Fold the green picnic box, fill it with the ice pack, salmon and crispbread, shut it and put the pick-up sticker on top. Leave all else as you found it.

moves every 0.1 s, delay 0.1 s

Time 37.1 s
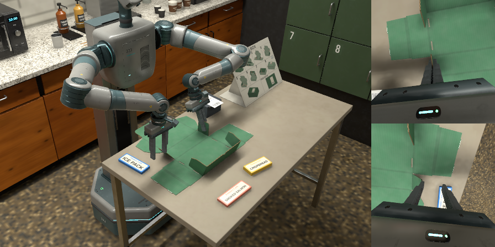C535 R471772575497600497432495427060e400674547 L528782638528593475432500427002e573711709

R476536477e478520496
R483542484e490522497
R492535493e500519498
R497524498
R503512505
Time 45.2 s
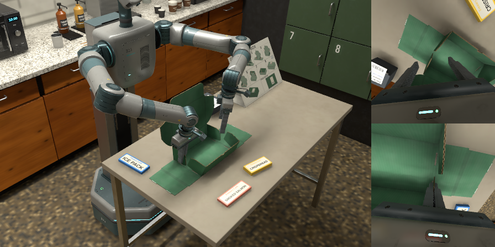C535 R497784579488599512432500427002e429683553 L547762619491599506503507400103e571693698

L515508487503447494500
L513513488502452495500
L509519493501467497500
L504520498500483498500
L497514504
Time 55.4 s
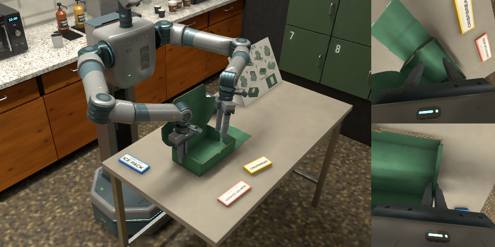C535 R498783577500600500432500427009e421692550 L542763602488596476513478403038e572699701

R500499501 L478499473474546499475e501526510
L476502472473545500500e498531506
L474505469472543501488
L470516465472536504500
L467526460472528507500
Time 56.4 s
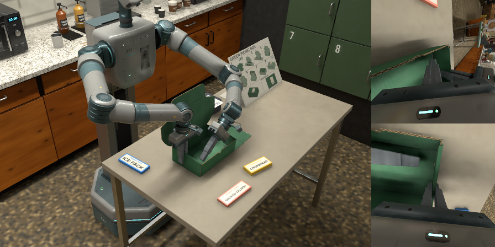C535 R499783577500600500432500427009e421692550 L518781572445560442459420456000e559737697

L481514481
L488510489499499501500
L494510496
L499510501
L500510502
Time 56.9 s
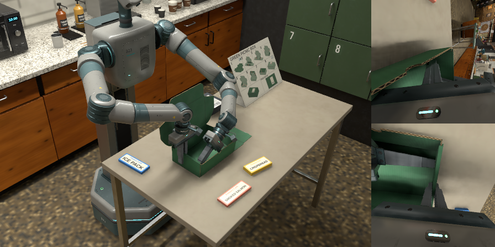C535 R498783577500600500432500427009e421692550 L513786567444557440461418458000e554741692

R500499503 L501507502
R499499504
R498498504
R498497505500499500517
R498489505
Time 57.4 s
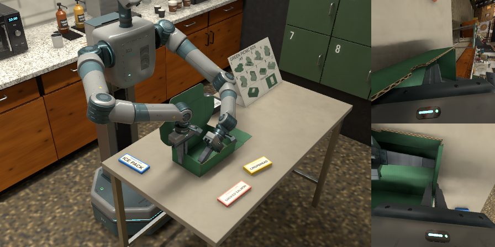C535 R498783577500600500432500427011e421692550 L513787567444556440462417459000e554742693

R499480503
R500471501
R500465500
R499462500
R499463500
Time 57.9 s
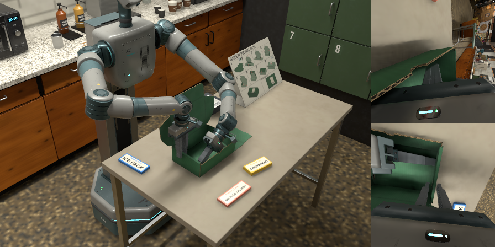C535 R498773578500600500432500426026e420688550 L513787567444556440462417459000e553743693

R500473501
R500486501500500501474
R500499501
R500508500
R500513500e502506500
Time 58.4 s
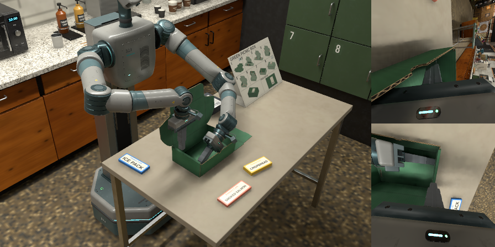C535 R498765578500600500432500426000e419683550 L513787567444556440462417459000e553743693

R500516501e502508500
R500516502e502507500
R500516502
R500517501
R500521501
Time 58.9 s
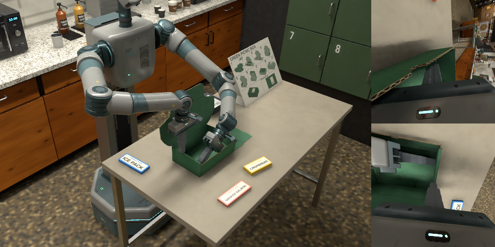C535 R498769579500600500432500427000e420685550 L513787567444556439461417459000e553742693

R500521501500500500500
R500519501
R501506500
R505493497
R517490486
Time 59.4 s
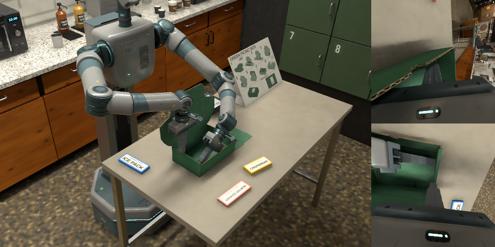C535 R498769578499600500432499426000e421685550 L513787567444556439462417459000e553743693

R529490475
R526497475e518500506
R517506482
R508512491
R503514498
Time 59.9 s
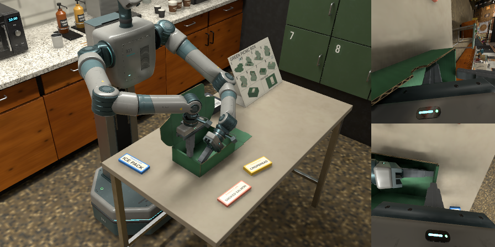C535 R507769570500600500432500427000e425685552 L513787567444556439462417459000e554743693

R501515500
R501520500
R501521500
hold
hold
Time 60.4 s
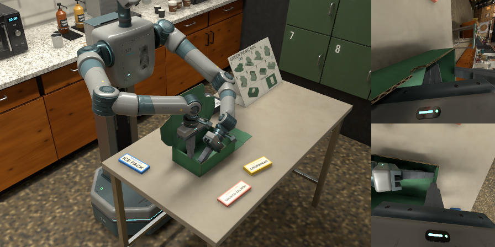C535 R508769570500600500432500426000e427686552 L513787567444556439461417459000e553743692

hold
L502498501502501500500
L505491502502502499500
L514482512e514483507
R501518500 L523473522503501497500
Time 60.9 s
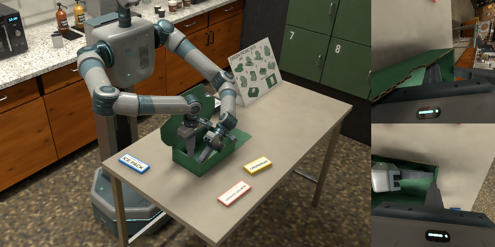C535 R508769570500600500432500427000e427686552 L514784568444558441460418458000e555741693

R501506500 L530466533508500493500
R503492501 L532459538512500489500
R511480506502501498500 L533455542516500486500
R520470513503501497500e513487506 L534455546517500484500
R527470520504501495500e519488508 L536461551518501483500e522438513
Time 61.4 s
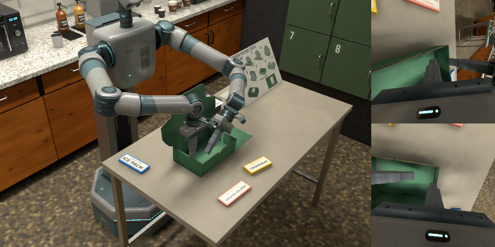C535 R511767570500600501432501427000e427685552 L527770581453572449450431448000e566726700

R529477522503501495500 L540470555519501483500
R522488516 L543481556519501484500
L545490556518500484500
R504499502501500500500 L545495556518500485500
L544495556517500485500e507470514
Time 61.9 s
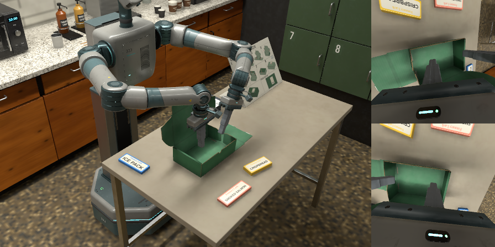C535 R520759576504600505431506428000e434682555 L547760606475593473436463433000e575701709

L544494556517500485500
L541493553516500485500
L529495537512500489500
L515497520
hold
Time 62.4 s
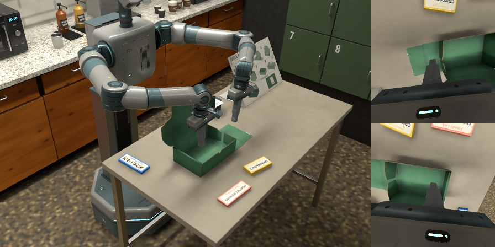C535 R520759577504600505431507428000e434682555 L562758625492599492432489428000e577692715

hold
hold
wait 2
L498499500
hold
hold
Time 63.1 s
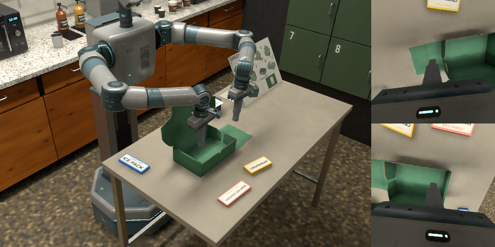C535 R520759577504600505431507428000e434682555 L563758625493599493432490428000e577692715

hold
hold
B500497500
B500487500
B501473500
B501459501
